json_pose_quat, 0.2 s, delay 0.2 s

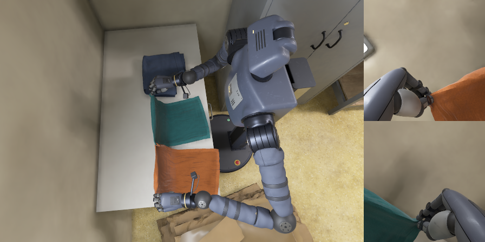R 496 -151 1028, 62 3 -78, 78 -3 62, 0, tips 14 39 124, 22 50 126, 3 48 125, -13 47 122, -28 49 109. L 513 386 1026, 61 -7 -79, -79 3 -62, 0, tips 23 -44 123, 23 -56 127, 6 -42 121, -12 -47 122, -28 -49 109. Base. Camera 378 383 2025, -2 -33 -94, -99 12 -2
{"right": {"position": [0.496, -0.151, 1.028], "rotation": [0.218, 0.674, 0.662, 0.245], "gripper": 0.000, "thumb": [0.014, 0.039, 0.124], "index": [0.022, 0.050, 0.126], "middle": [0.003, 0.048, 0.125], "ring": [-0.013, 0.047, 0.122], "little": [-0.028, 0.049, 0.109]}, "left": {"position": [0.513, 0.386, 1.026], "rotation": [0.209, -0.650, 0.686, -0.252], "gripper": 0.000, "thumb": [0.023, -0.044, 0.123], "index": [0.023, -0.056, 0.127], "middle": [0.006, -0.042, 0.121], "ring": [-0.012, -0.047, 0.122], "little": [-0.028, -0.049, 0.109]}, "base": [0.000, 0.000, 0.000]}

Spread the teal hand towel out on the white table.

{"right": {"position": [0.483, -0.149, 1.027], "thumb": [0.021, 0.080, 0.099], "index": [0.018, 0.024, 0.112], "middle": [0.005, 0.036, 0.118], "ring": [-0.013, 0.048, 0.122]}, "left": {"position": [0.499, 0.389, 1.026], "rotation": [0.210, -0.652, 0.684, -0.251], "thumb": [0.022, -0.080, 0.100], "index": [0.018, -0.024, 0.112], "middle": [0.005, -0.039, 0.119], "little": [-0.028, -0.050, 0.109]}, "base": [0.013, 0.000, -0.001]}
